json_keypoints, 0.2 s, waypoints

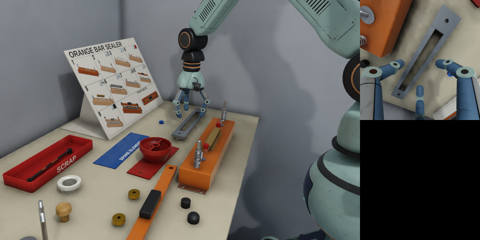R 473 -152 60, -3 0 -100, 99 16 -3, 74, tips 0 -45 147, 39 23 147, -39 23 146. Base. Camera 51 748 437, 42 -82 -38, -88 -48 7
{"arm": {"points": [477.1, -152.0, 179.8, 426.6, -159.7, 61.4, 519.6, -144.3, 58.3], "thumb": [0.0, -45.3, 146.8], "index": [38.9, 22.7, 146.6], "middle": [-39.1, 22.6, 146.4]}, "base": [0.0, 0.0, 0.000]}

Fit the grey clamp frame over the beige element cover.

{"arm": {"points": [480.0, -154.8, 172.8, 430.1, -163.5, 54.2, 523.6, -148.1, 51.6], "thumb": [0.0, -45.6, 146.7], "index": [39.4, 22.9, 146.7], "middle": [-39.2, 22.6, 146.3]}, "base": [-0.1, 0.1, 0.000]}
